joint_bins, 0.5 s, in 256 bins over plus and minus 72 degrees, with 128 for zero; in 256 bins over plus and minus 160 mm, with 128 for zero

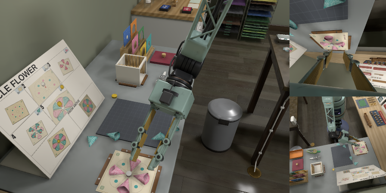R joints 12 50 115 -96 -55 18, 779 128 72, 22 79 -58, -96 27 0, 50. Torso joints 152. Camera 656 560 666, 22 -75 -62, -96 -28 1

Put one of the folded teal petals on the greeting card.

141 122 155 180 131 102 72 128
